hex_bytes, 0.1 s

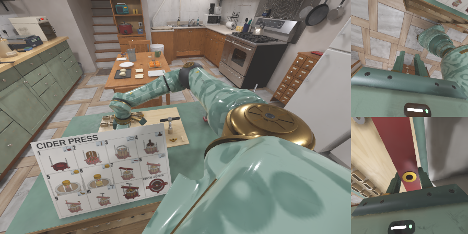R -246 498 393, -17 98 -4, 16 -2 -99, 44. L -418 238 -129, 0 100 -1, 96 0 28, 26. Base. Head -58 42. Camera 588, 0 67 74, 100 0 0

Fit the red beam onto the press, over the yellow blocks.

93879573881780687CB16800800800800800800C31800800800800800
